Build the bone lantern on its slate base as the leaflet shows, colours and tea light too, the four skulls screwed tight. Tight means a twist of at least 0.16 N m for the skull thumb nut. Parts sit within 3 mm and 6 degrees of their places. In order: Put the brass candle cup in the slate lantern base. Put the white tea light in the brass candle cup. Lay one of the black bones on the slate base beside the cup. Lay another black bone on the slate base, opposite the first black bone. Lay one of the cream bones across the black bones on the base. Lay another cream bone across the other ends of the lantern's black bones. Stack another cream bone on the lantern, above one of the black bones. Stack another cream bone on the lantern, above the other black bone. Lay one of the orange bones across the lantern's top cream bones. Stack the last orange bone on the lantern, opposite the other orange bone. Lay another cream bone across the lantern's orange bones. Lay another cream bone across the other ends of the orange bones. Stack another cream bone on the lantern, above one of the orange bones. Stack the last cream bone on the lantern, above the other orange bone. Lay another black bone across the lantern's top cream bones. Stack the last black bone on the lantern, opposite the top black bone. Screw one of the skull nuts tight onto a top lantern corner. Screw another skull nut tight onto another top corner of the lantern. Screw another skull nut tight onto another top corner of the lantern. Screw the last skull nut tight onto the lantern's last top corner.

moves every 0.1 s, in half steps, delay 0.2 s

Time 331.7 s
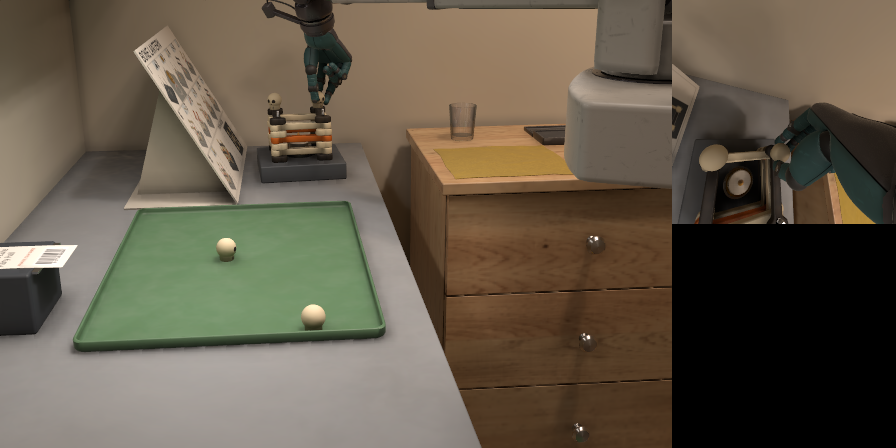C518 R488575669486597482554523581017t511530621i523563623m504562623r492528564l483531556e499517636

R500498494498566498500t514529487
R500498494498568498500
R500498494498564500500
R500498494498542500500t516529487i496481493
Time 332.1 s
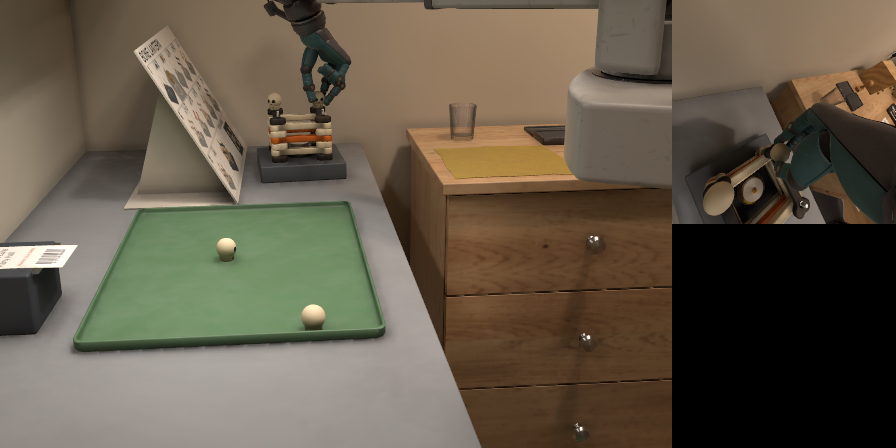C518 R488575669479597491588523542016t509531621i525562623m505562623r492528564l483531556e493517640

hold
Rt518529487i495480493
hold
Rt512521492i495483495m501488495
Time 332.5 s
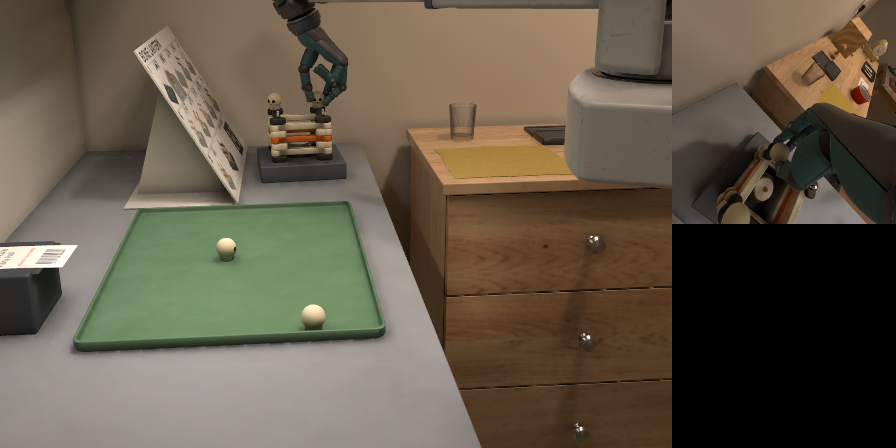C518 R488575669477597495594523525015t509532621i525563623m505562623r492528564l483531556e491517642

Rt505507498i499494498m501496498r500500499
Rt500499500i501499500m500501500r500499500
Ri501500500r499500500
Rt500499500i500500499m499500500r500500499
Rt501499500i500501500m499500500r500501500
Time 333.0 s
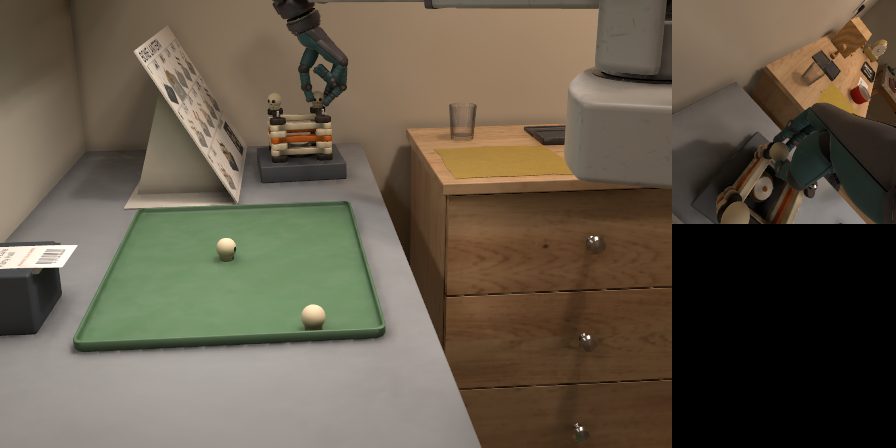C518 R488575668477597495594523525019t508530621i527565623m505564623r492528565l483531556e491517642

Rt501497500i500503500m500502500
Rt503493500i499505499m500507499r500500503l500499504
Rt504491501i498511499m501510500l499500505
Rt504493501i497508500m501508500r499502509l499500506
Rt504497501i498504500l500501509
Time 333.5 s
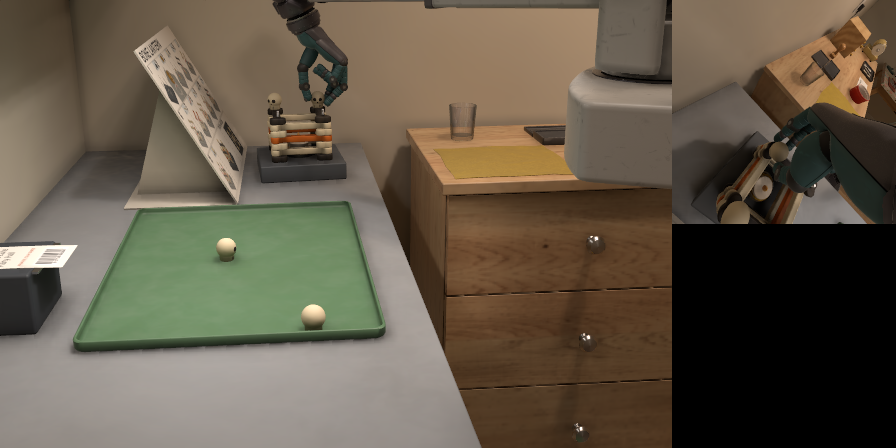C518 R488575668477597494594523525031t511524621i526570623m505570623r492528567l483531559e491517642

Rm501501500r499501505l500501508
Ri499499500r500501505l500501507
Rr500501503l500501502
Rl500501502
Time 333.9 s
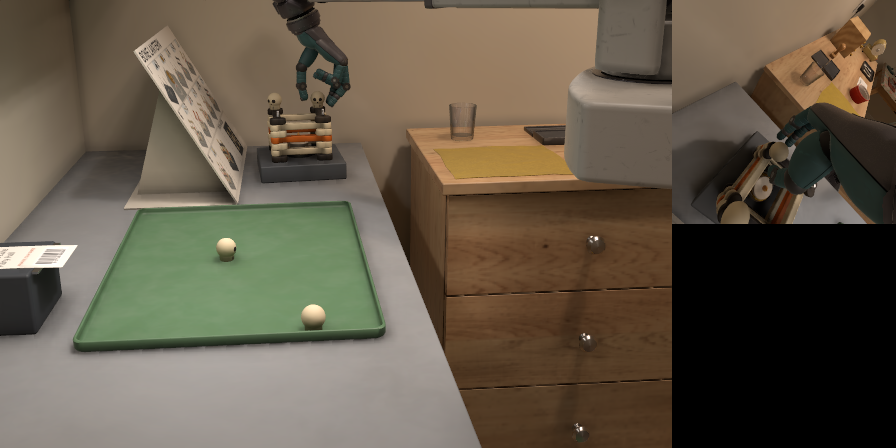C518 R488575668477597494594523525038t514521622i524574623m506574623r491530575l482532568e491517642

Rl500501502
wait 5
R500500502500498500500t500502500i500498500m500498500
Rt500505500i500495500m500495500
Ri500495500m500495500
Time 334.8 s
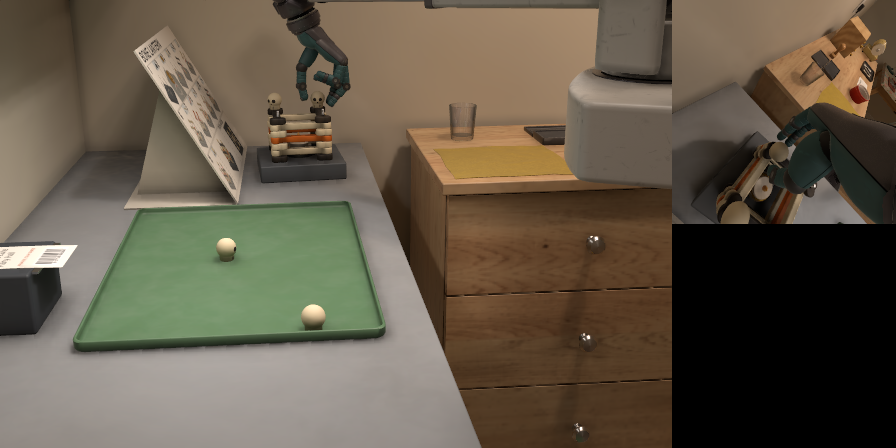C518 R488575668477597494594523526036t515522622i524573623m506573623r491531578l482533570e491517642

R498500500t500505500i500495500m500495500
Rt500504500i500495500m500495500
Rt500504500i500495500m500495500
Rt500504500i500495500m500495500
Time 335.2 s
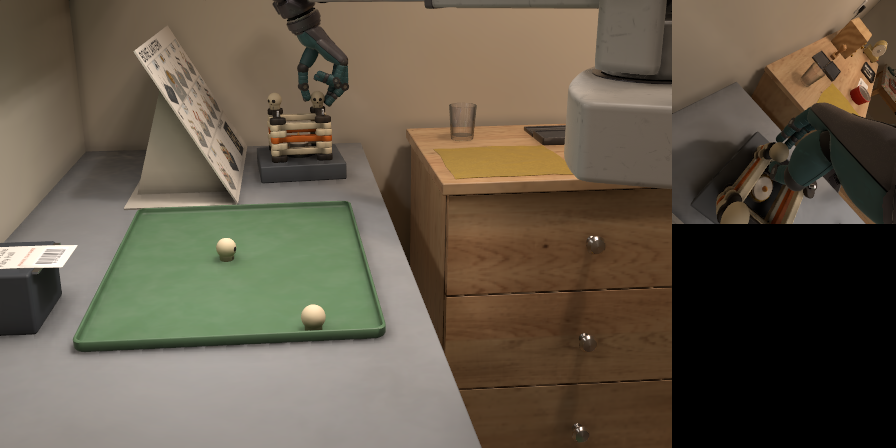C518 R488575668477597494594523526025t515527622i524568623m506567623r491531578l482533570e491517642

Rt500499500i500499500m500495500
Rt501506498i499496499m500497498
Rt502518493i498490497m500492496r500499496l501499498
R498500500500502500500t503528489i498485496m500487494l501499496
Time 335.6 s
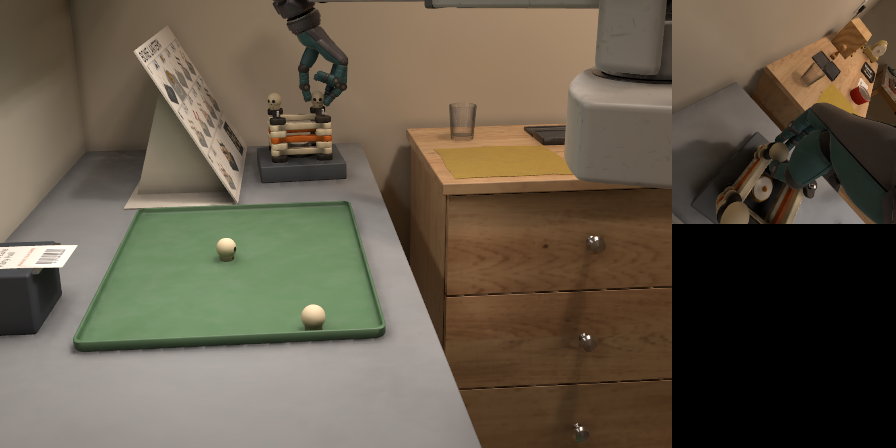C518 R488575668477597494594523526021t515528622i524566623m506564623r491531578l482533570e491517642

Rt502522492i499488497m500490496r500499496l502499496
R500500500500504500500i499487497m499489496r500499496l502500496
R500500500500522500500i498487497r500499496l502500496
R500500498500542500500r500499496l501499496
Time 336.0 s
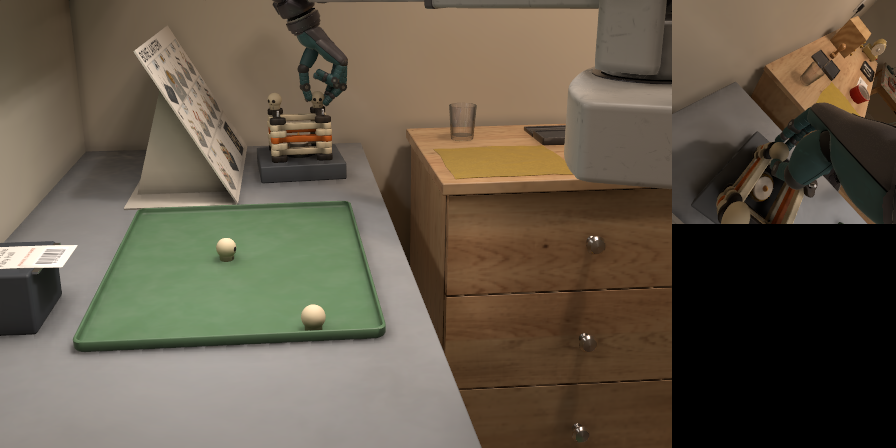C518 R488575668477597495594523524019t515530621i524565623m506563623r492530574l483531565e491517643

R498500498498552500500t504522492r500499496l501499496
R500500498498556500500t506522491r500499496l500499496
R500500496498558500500t508525489i497486496m500488494r500499496
R498500496498552500500t511528488i497486496m500486494r500499496l500500498
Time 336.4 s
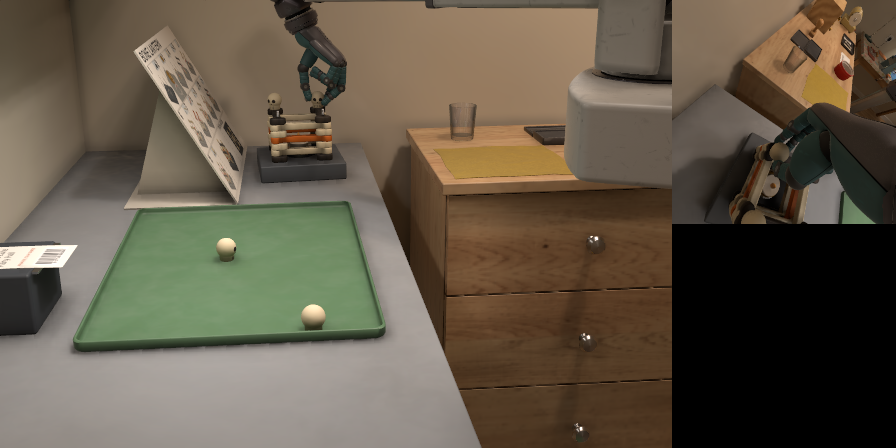C518 R488575668477597504596524485017t509531621i525563623m505563623r492529569l484530560e489517648

R498498498498532500500t512529487i497484495m500487494r500500496l500501498
Rt514528487r500500496
R500498500500504500500i496483495
hold
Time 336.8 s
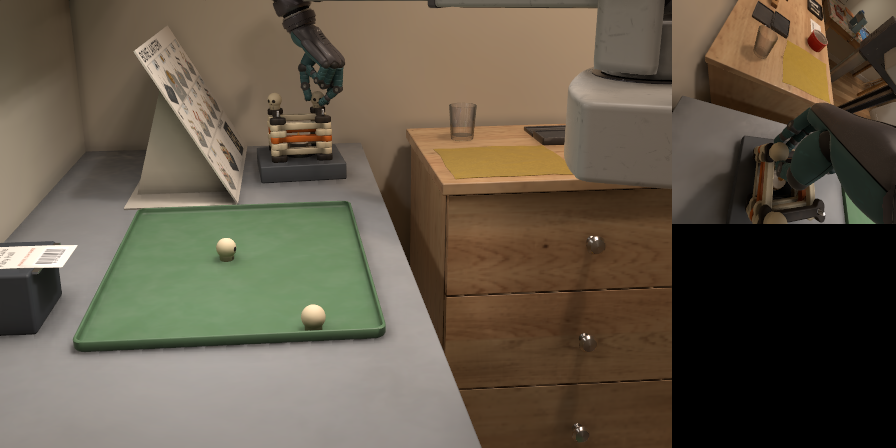C518 R487575668478597508591523467015t508532620i526563623m506562622r492529566l483531557e488517651

Rt516527488r500500498
hold
Rt517528487
hold
R502498500
Rt518528486i495482494
hold
Rt519529486
hold
Rt511515495i498490498m500493497r500500499
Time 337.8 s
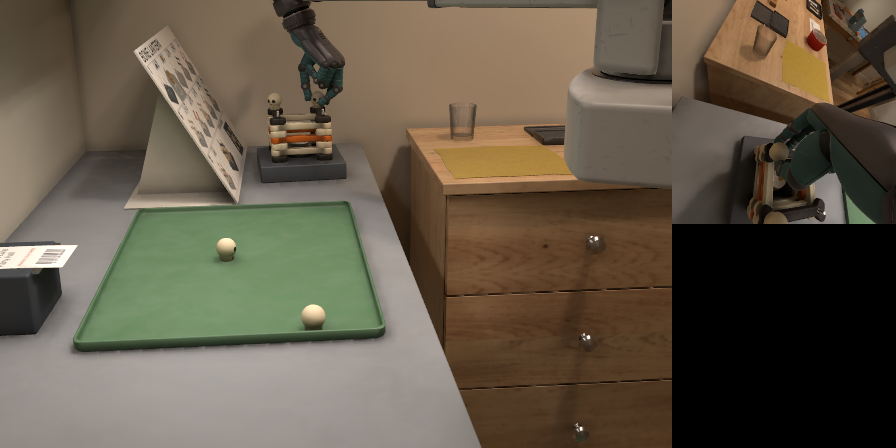C518 R488575668478597508591524467016t509532621i524564623m506562622r492528564l483531556e489517651

Rt499500500i501500500m500501500r500500501
Rt500499500r499500500
Ri500501500m500501500r500500499
Rt501500500i500503500m500501500r500500499
Rt501500499i500504500
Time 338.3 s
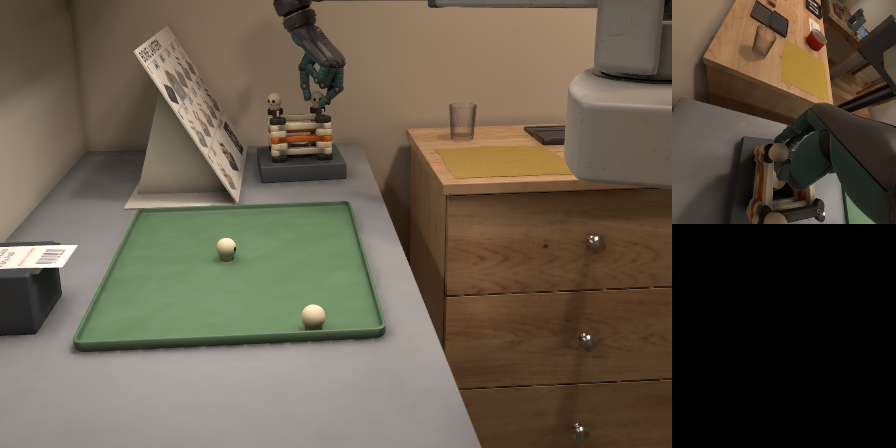C518 R488575668478597508591523466019t507529621i525565623m506563622r492528565l483531557e489517651

Rt502496500i500505500m500505500r500500501
Rt506491500i499507499m500509500r500501506l499501504
Rt508489500i499507499m500509500l500500505
Rt506494501i499504500l500500510
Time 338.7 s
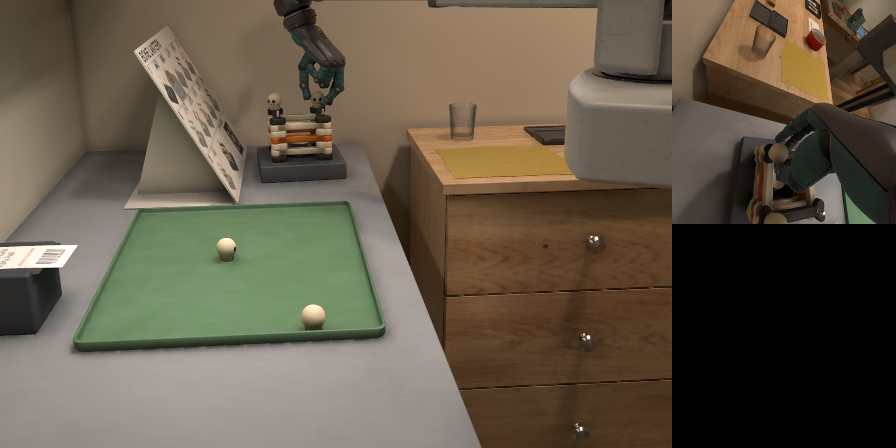C518 R488575668478597509591523466028t509526621i524570623m506568623r492528566l483531557e489517651

Rt503499501i500501500m501503500r499502508l500501507
Rr499501503l500500504
Rr499501503l500501502
Rr500501503l500501502
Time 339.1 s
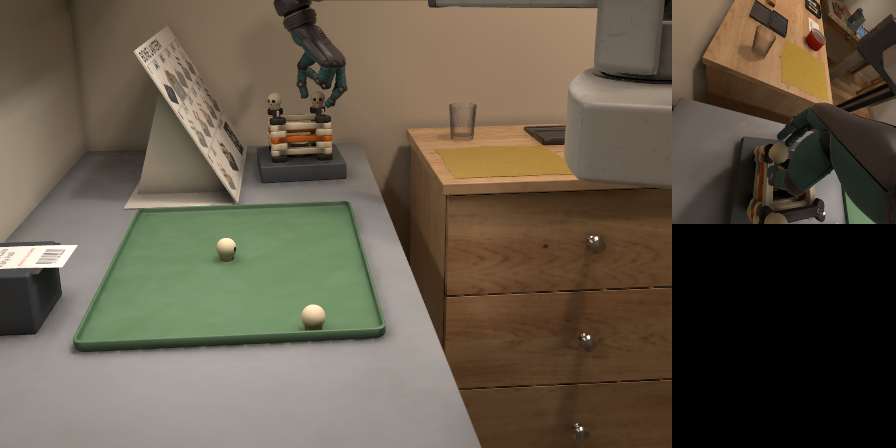C518 R488575668478597508591523466038t515521622i524574623m506574623r491530575l482532566e489517651

Rr500501503
Rl500501502
Rl500500503
hold
Rl500500501
Rl500500501
hold
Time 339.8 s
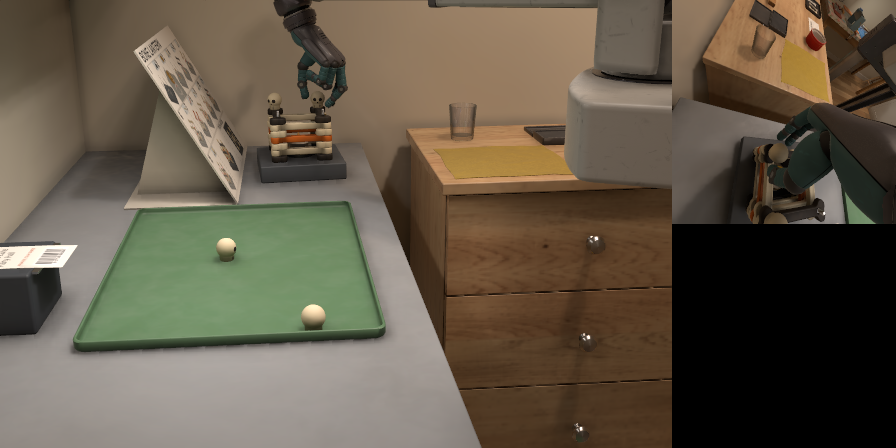C518 R488575668478597508591523466038t515521622i524574623m507574623r491531578l482532570e489517651

R498500500
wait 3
R500474498500498500500
R498448494500496500500t500501500m500499500
R496442480500488500500t500505499i500499500m500498500r500500499
R491454462500478500500t500501500m500499500
R485480432500462500500
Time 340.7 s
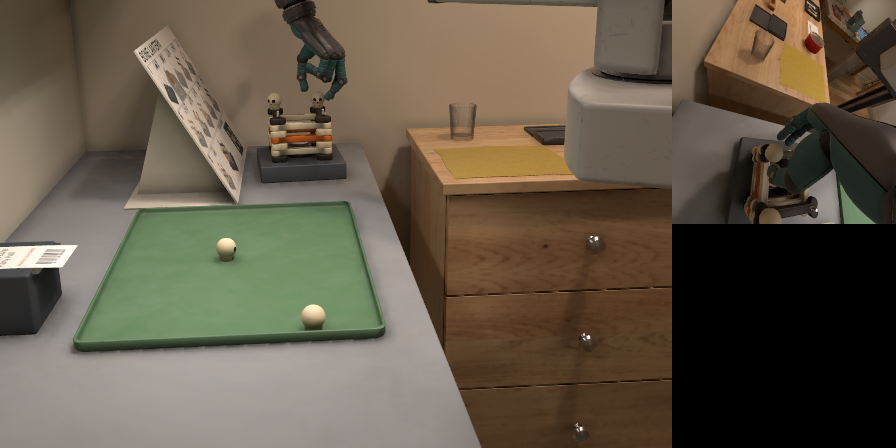C518 R487566666478597508592524469036t515522622i524574623m507573623r491531578l482532570e489510649

R478502406500446500500
R476518390500436498500i500501500
R476524386500434498500t500499500
R474528384500432500500
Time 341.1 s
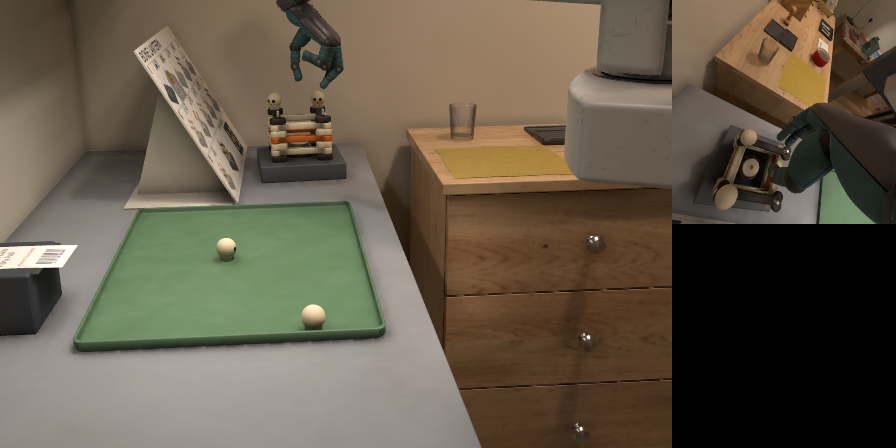C518 R484565648477597499597523504035t515522622i524573623m507573623r491532578l482532570e487509627

R474528382500432500500
R474528382500432500500
R474526382500432500500
R474528382500432500500
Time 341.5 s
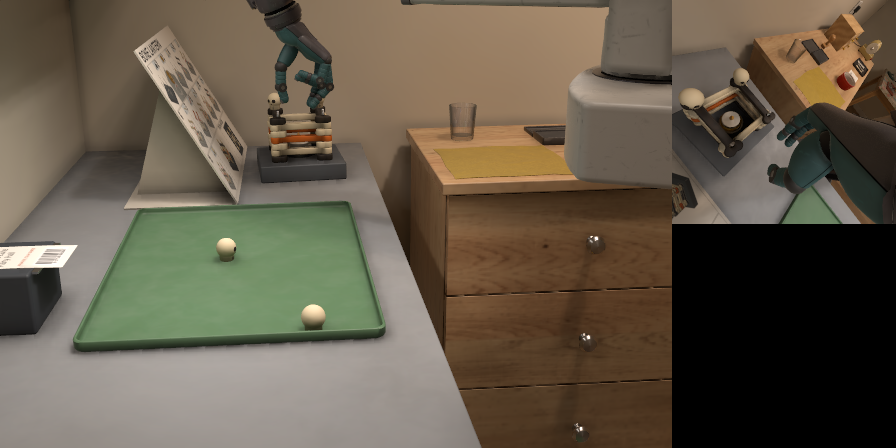C518 R478571623480597489583523551037t515522622i524574623m507573623r491532578l482532570e488514598

R474528382500432502500
R472526384498432502500
R474526384498432500500
R472528382498432500500
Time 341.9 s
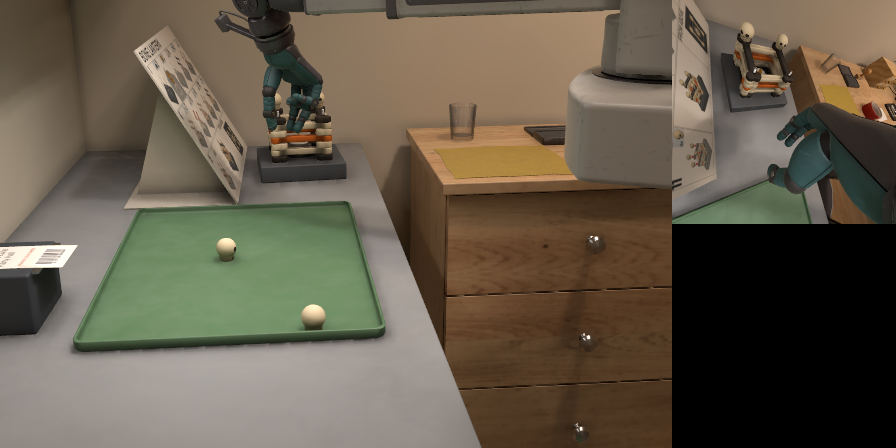C518 R474576601487597482553522582037t515522622i524574623m507573623r491532578l482532570e492519572

R472528382498432500500
R472528384498432502500
R472526382498432502500
R474526380498432502500
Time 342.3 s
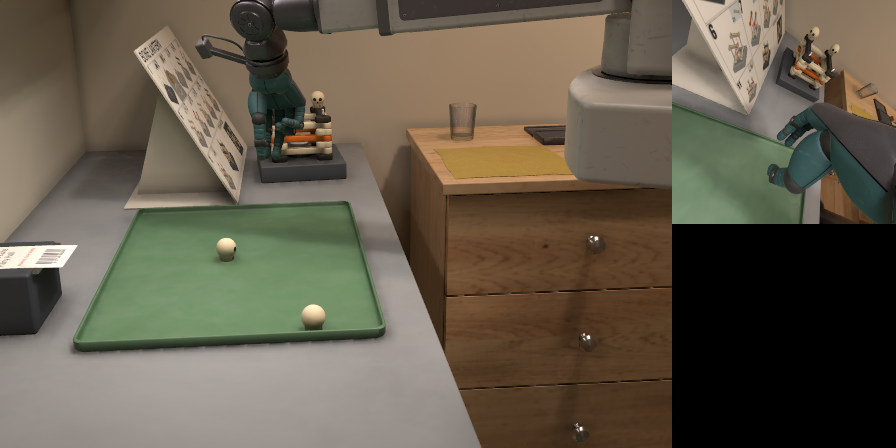C518 R468583572500597478501522597037t515522622i524574623m507573623r491532578l482532570e495524551

R472528382498434502500
R474526390498436500500
R476526398498440500500
R481526422498456502500
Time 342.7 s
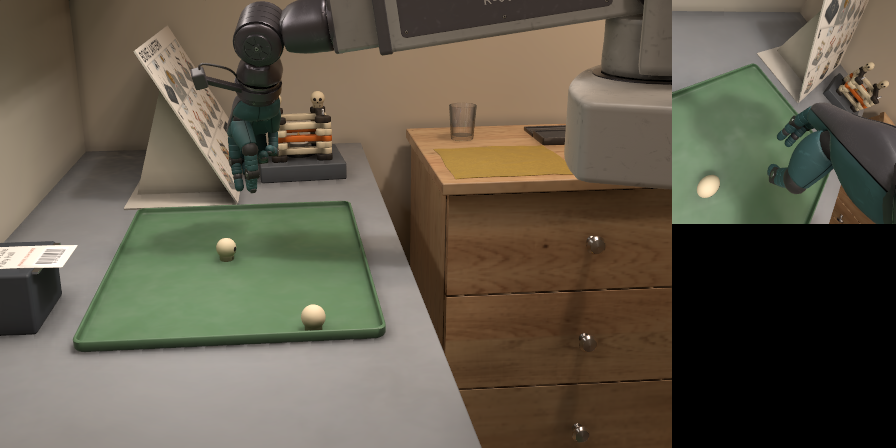C518 R463588547511597481454522586037t515522622i524574623m507573623r491532578l482532570e498528533

R485526448498470502500
R492518478
R496506494498496500500
hold
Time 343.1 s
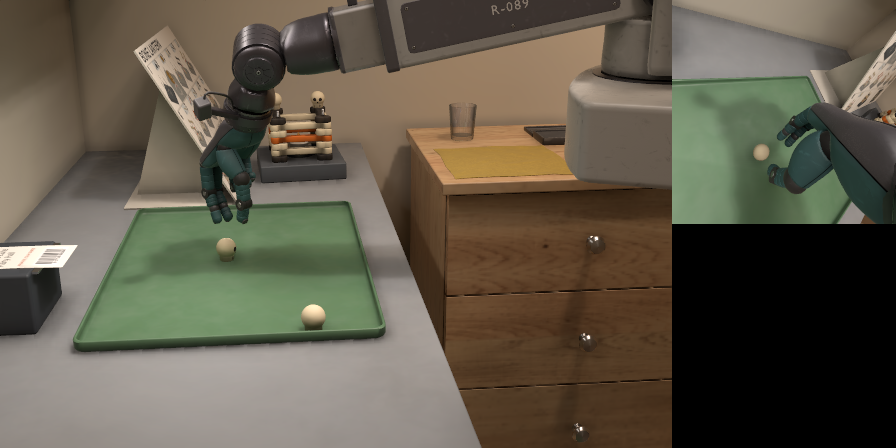C518 R460593535515598484435522573037t515522622i524574623m507573623r491532578l482532570e498532525

R500500504498500500500
hold
R498502502
R494514500
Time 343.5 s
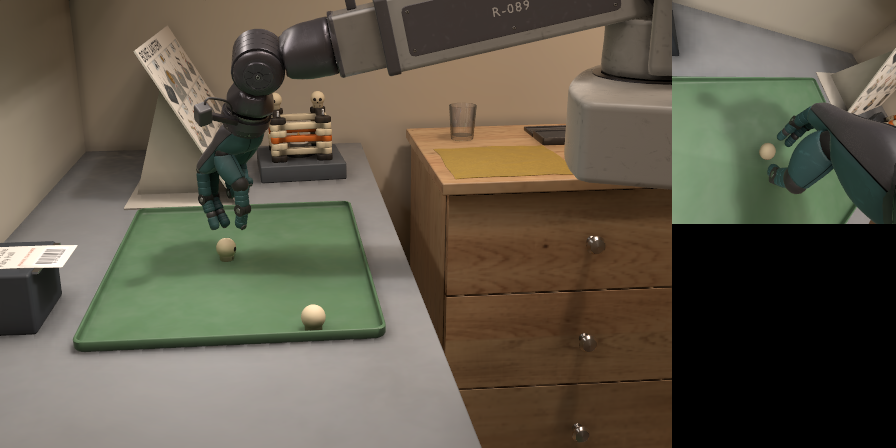C518 R460593535515597483434523572037t515522622i524574623m507573623r491532578l482532570e498532526

R492526498
R492528498
R494526500498500502500
R496524502
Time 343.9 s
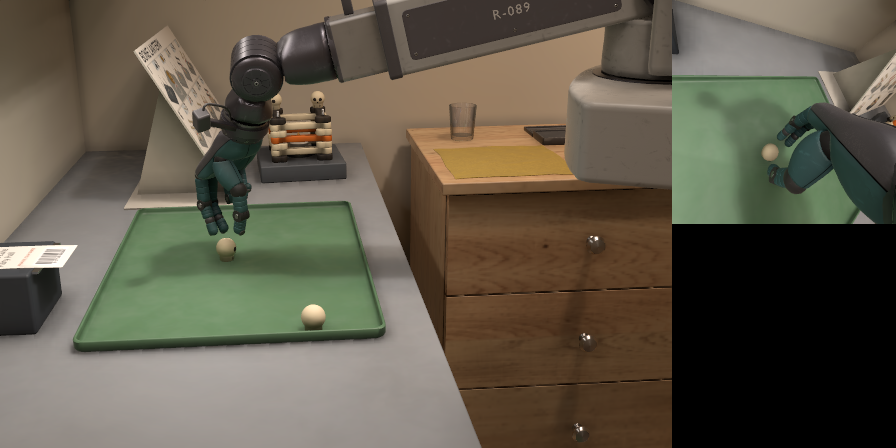C518 R459598534515597483435523572037t515522622i524574623m507573623r491532578l482532570e497536525

R500522504
R500512502
hold
hold
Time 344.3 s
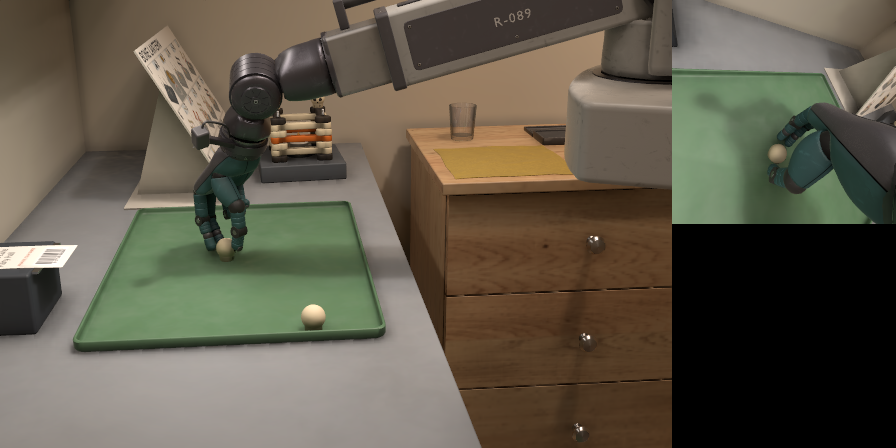C518 R459602534515597482434523572037t515522622i524574623m507573623r491532578l482532570e497539525

Rt500502500i500499500m500499500
Rt500505500i500496500m500496500
hold
Rt500504500i500496500m500496500
Rt500504500i500496500m500496500
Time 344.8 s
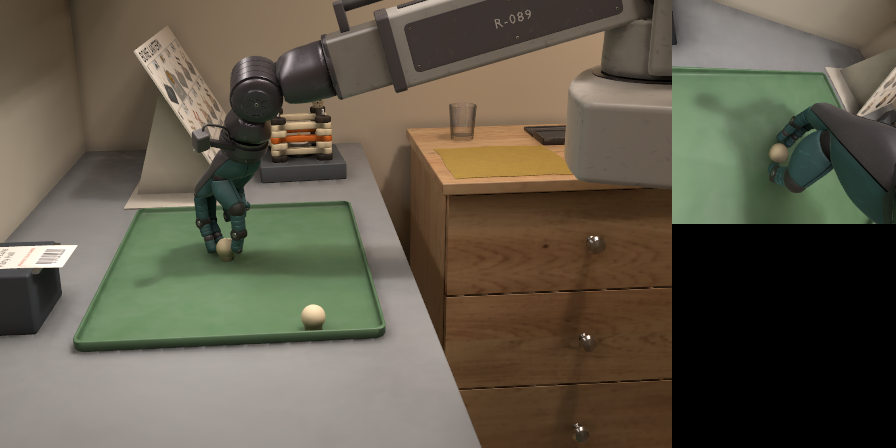C518 R459602534515597482434523572029t515526622i524571623m507570623r491532578l482532570e497539525

Rt500504500i500496500m500496500
Rt500504500i500496500m500496500
Rt500501500i500496500m500496500
Ri499500500m499500500
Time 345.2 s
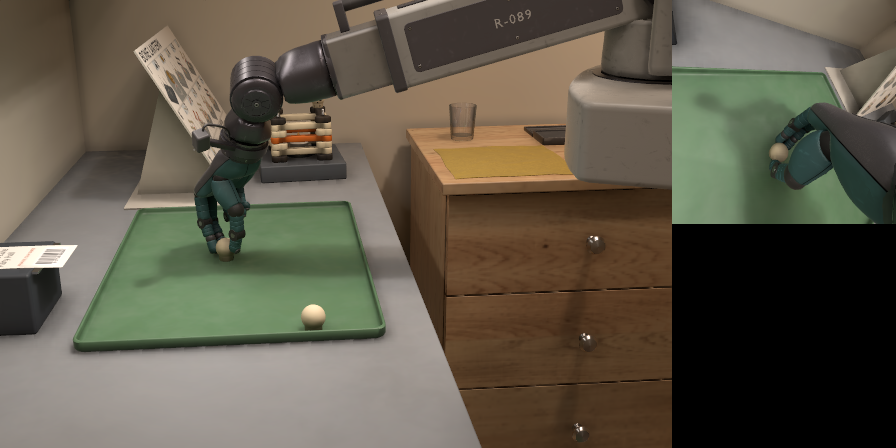C518 R459602534515597482434523572022t515528622i524567623m507565623r491532578l482532570e497539525

Rt500506498i499498499m500498499r500499499l501500500
Rt501511496i499497499m500497498r500499496l501499496
Rt501511496i500495499m500495498
Rt501510497r500499496l502499496
Rt501508498r500499496l502500496
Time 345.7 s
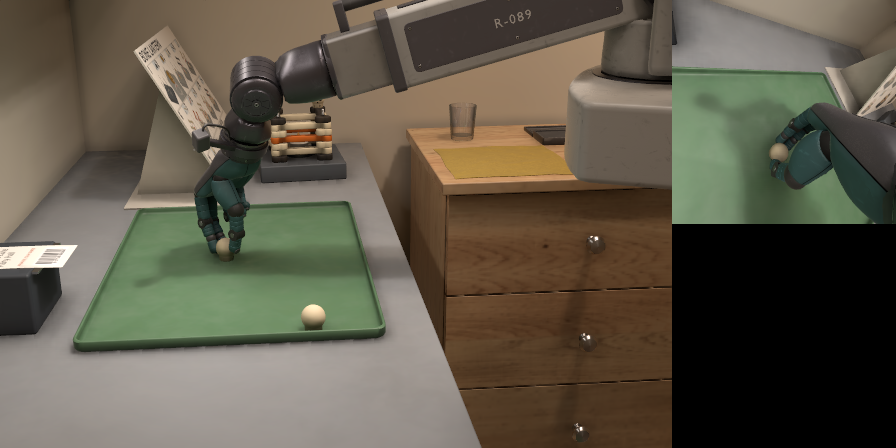C518 R459602534515597482434523572021t515530621i523567623m506565622r492531575l482532567e497539525

Rr500499496
Rr500499496l501499496
Rr500499496l500499496
hold
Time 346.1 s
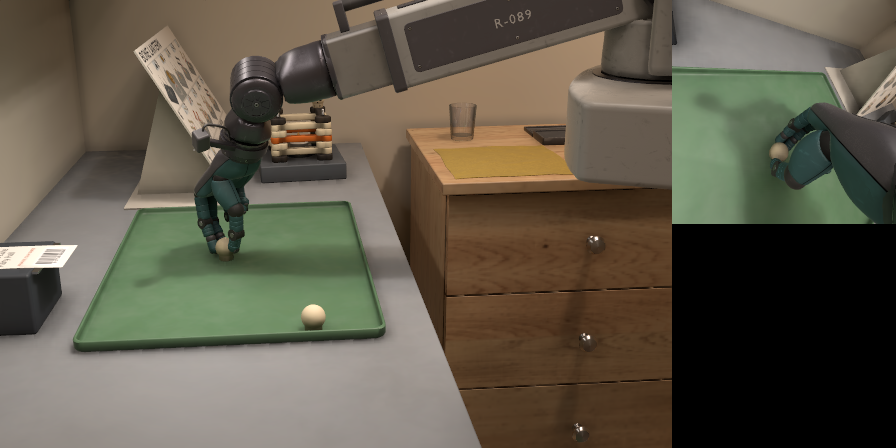C518 R459602534515597482434523572020t515530621i524566623m506565622r492530572l484531562e497539525

Rr500499496l500500497
R500500504r500499496
hold
Rr500500496l500501499
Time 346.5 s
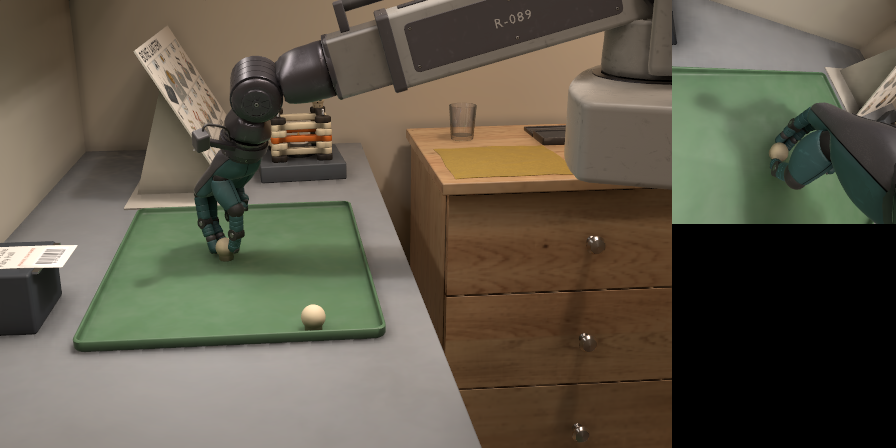C518 R459602534515597482434523572020t515530621i524566623m506565622r492528568l483531558e497539525

R498500504
hold
hold
R500474506500496500500
R502450514500490500500
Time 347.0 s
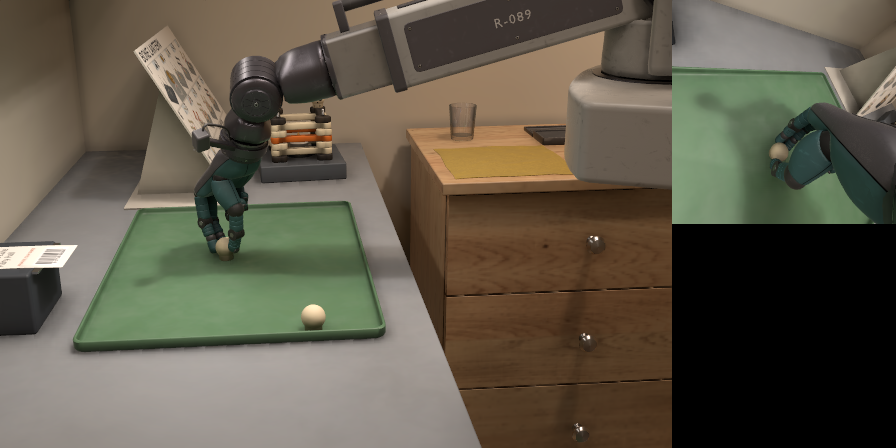C518 R459602534515597482434523572020t515530621i524566623m506565622r492528565l483531557e496539526

R503446536500474500500
R503456558500456500500
R505466574500442500500
R507472582500436500500
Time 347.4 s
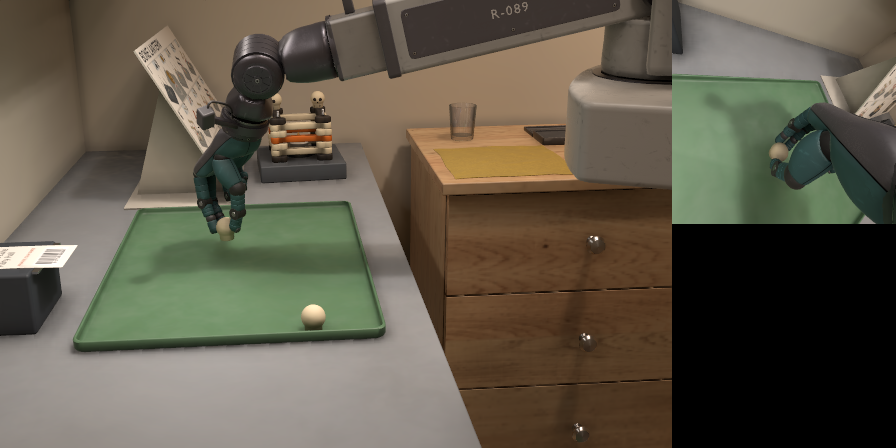C518 R459593539517597485425523562020t515530621i524566623m506565622r492528565l483531557e499531533

R507476584502434500500
R505476584502434502500
R505476584500432502500
R507476582500434500500
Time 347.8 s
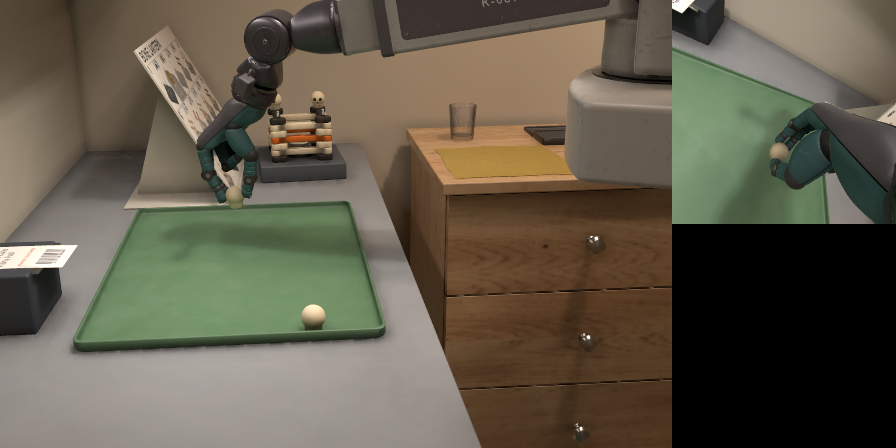C518 R461587556522597494405523522020t515530621i524566623m506565622r492528565l483531557e501526553

R507476584502434500500
R507478584502434500500
R507478584502434500500
R509476584502432500500
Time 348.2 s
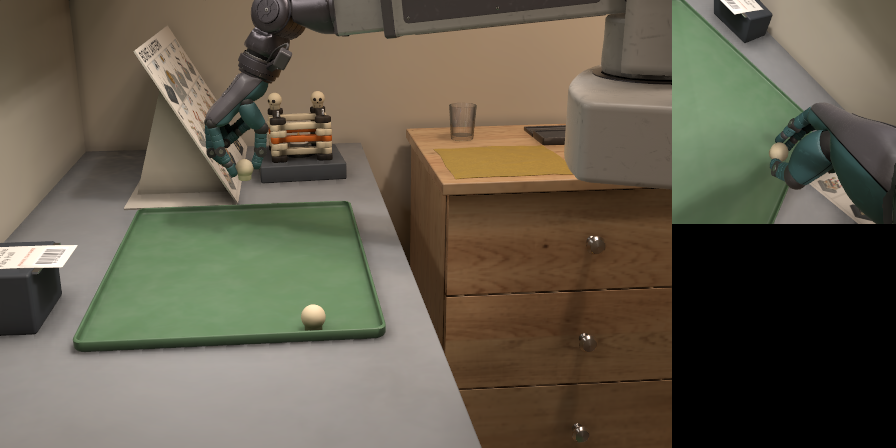C518 R462582574522597505406522475020t515530621i524566623m506565622r492528565l483531557e499523574

R509476584502432498500
R509476584500432498500
R507476584500434500500
R509478584502434500500
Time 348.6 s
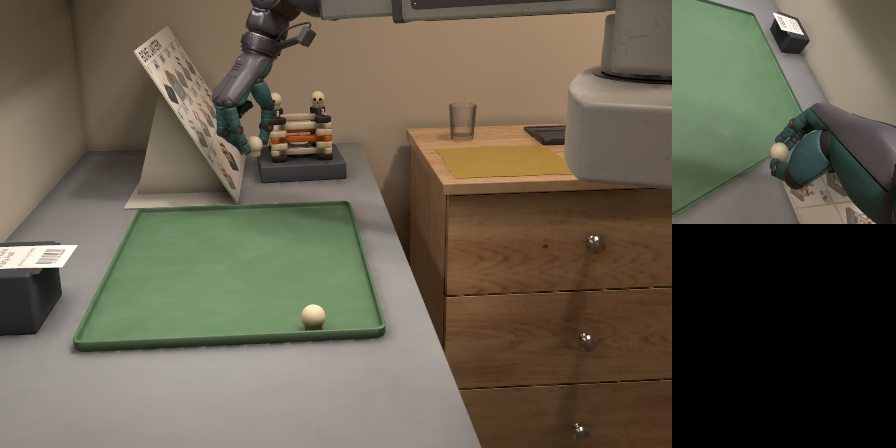C518 R464576591517597515429523433020t515530621i524566623m506565622r492528565l483531557e494518594

R509478584502434498500
R509478582502434498500
R507478582502434498500
R509478584502434498500
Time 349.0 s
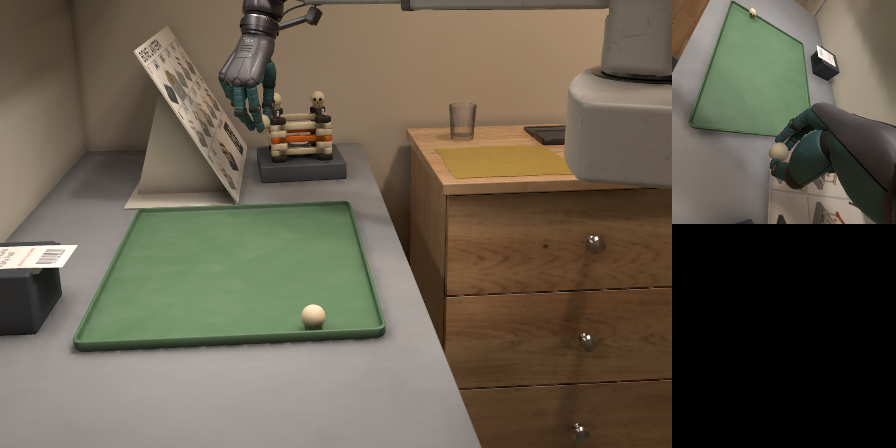C518 R466571609507598521468522408020t515530621i524566623m506565622r492528565l483531557e487514613

R509480584502434498500
R507484584504434498500
R507494584504434498500
R507502582502436498500
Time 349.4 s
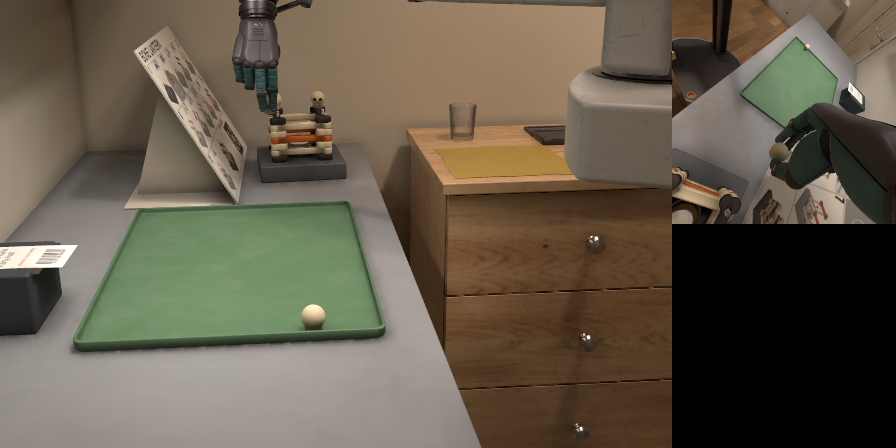C518 R468567627496597522516522404020t515530621i524566623m506565622r492528565l483531557e480510628

R507508570502446498500
R505508554504458498500
R502506528504476498500
R500504508
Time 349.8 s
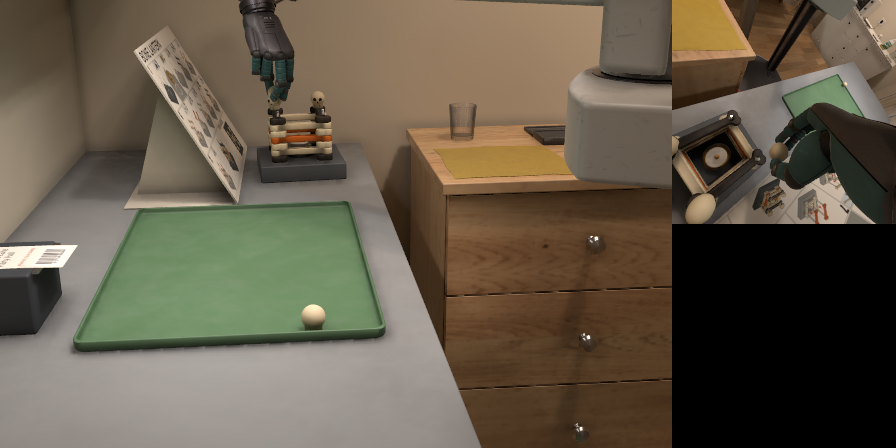C518 R469567643487597518554522419020t515530621i524566623m506565622r492528565l483531557e476511638

hold
hold
hold
hold
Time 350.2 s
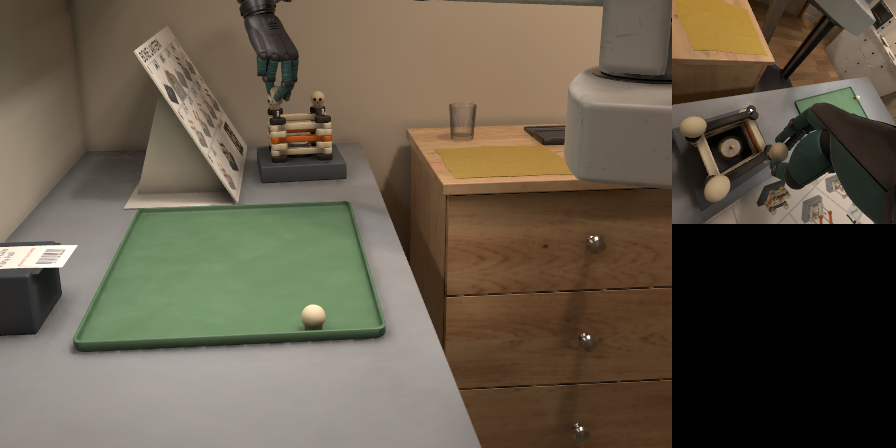C518 R469568645486597518560523423020t515530621i524566623m506565622r492528565l483531557e476511638

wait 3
R500508500498498500500
R500516500
R498516500
R498512500
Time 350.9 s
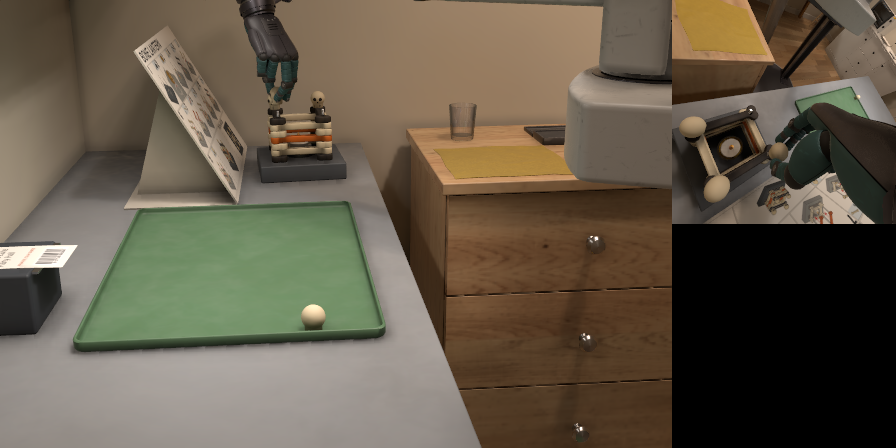C518 R470569645486597518560523423020t515530621i524566623m506565622r492528565l483531557e475513638

R500510500
R500510502
R500510502
R498510500
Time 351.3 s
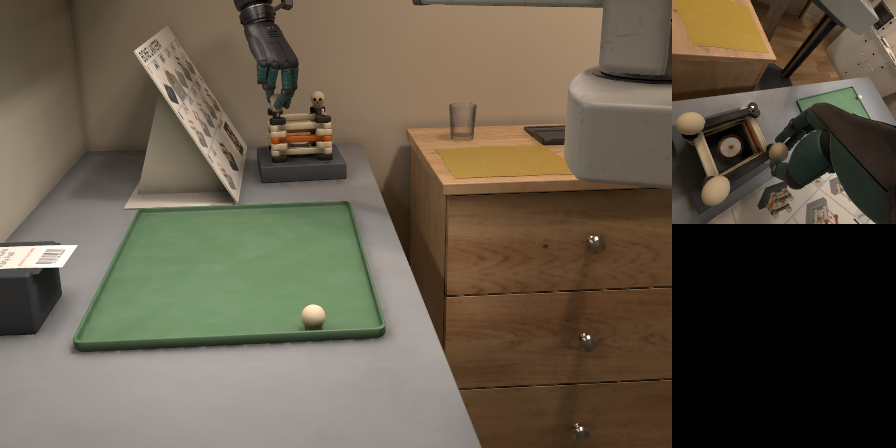C518 R469572645486597518560522423020t515530621i524566623m506565622r492528565l483531557e475515638

hold
R500502500
hold
hold
